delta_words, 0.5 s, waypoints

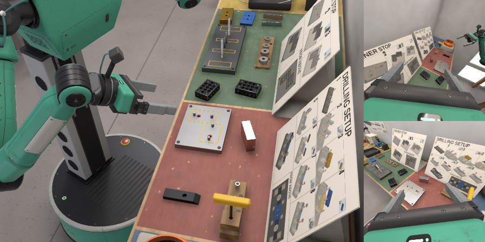R -92 618 724, 81 49 32, 44 -15 -88, 110. L 190 555 1275, 13 33 -94, -99 -3 -14, 110. Base. Camera 886, -5 69 72, 100 7 0

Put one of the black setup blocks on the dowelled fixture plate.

R down 1 near 1 tipaway 0 L near 1 tipaway 0 B495582499
